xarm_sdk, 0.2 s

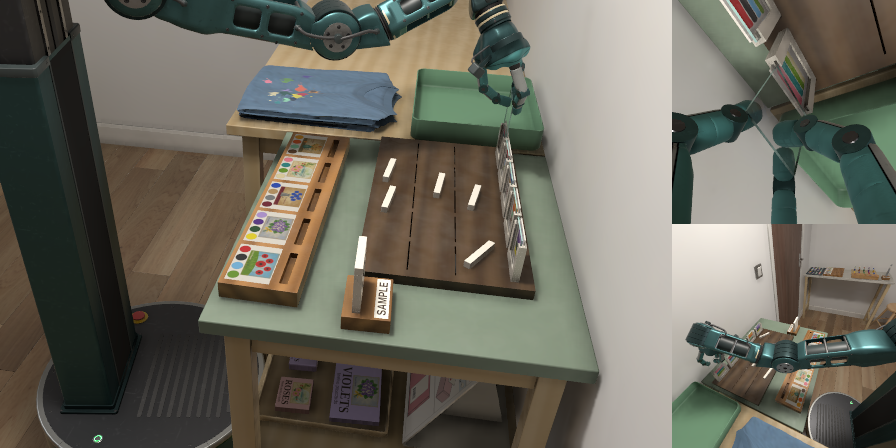R 745 50 146, 30 9 -95, -34 94 -2, 20, tips 0 -27 152, 0 0 146, -24 14 153. Base. Camera 376 -1119 649, 4 83 -56, 100 -2 3
arm.set_servo_cartesian([744.8, 49.9, 146.0, -178.7, 18.2, -159.5])
arm.set_gripper_position(117)
arm.move_thumb(0.0, -27.3, 152.3)
arm.move_index(-0.3, -0.2, 145.6)
arm.move_middle(-24.0, 13.9, 152.6)
base.move(0.0, 0.0, 0.0)

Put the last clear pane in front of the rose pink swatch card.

arm.set_servo_cartesian([743.5, 49.9, 145.9, -178.7, 18.2, -159.5])
arm.set_gripper_position(130)
arm.move_thumb(0.0, -24.9, 151.6)
arm.move_index(-8.0, -5.0, 139.9)
arm.move_middle(-21.8, 12.5, 151.7)
